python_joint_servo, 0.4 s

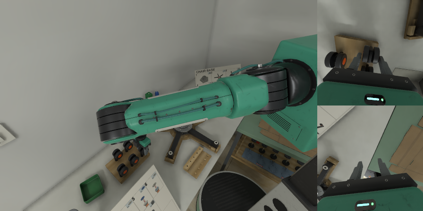R joints 73 47 -107 115 -115 69 101, 452 -206 167, 0 0 -100, -45 -89 1, 47. L joints 58 84 -108 97 74 -45 -36, 348 594 79, -5 6 -100, -85 -52 1, 53. Torso joints 807. Base. Camera -168 610 852, 74 -19 -65, -30 -95 -5
right.servo_j([1.270, 0.828, -1.871, 2.013, -2.004, 1.208, 1.770])
right.gripper.move(0.047)
left.servo_j([1.014, 1.460, -1.883, 1.692, 1.288, -0.786, -0.635])
left.gripper.move(0.053)
torso.move(0.807)
base.move(0.000, 0.000, 0.000)

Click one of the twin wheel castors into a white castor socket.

right.servo_j([1.272, 0.829, -1.871, 2.016, -2.003, 1.209, 1.771])
left.servo_j([1.079, 1.416, -2.002, 1.654, 1.278, -0.734, -0.612])
